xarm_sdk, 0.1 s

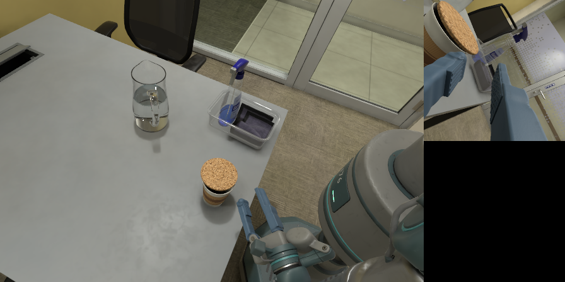R 371 158 145, 60 -80 -3, -57 -45 69, 37. Camera 433 509 726, 14 -61 -78, -91 -38 13
arm.set_servo_cartesian([370.8, 157.8, 145.4, 92.5, -46.6, 35.2])
arm.set_gripper_position(346)

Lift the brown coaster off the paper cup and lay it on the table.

arm.set_servo_cartesian([372.0, 139.1, 138.3, 89.6, -32.7, 43.9])
arm.set_gripper_position(250)
